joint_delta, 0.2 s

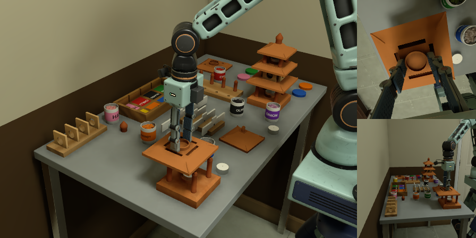R joints -19 16 10 114 -3 50 31, 399 201 150, -1 0 -100, 0 -100 0, 46. Torso joints 399. Base. Camera -94 974 748, 47 -72 -51, -82 -56 4

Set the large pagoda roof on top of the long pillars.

R498479505529509490501490 B500500500
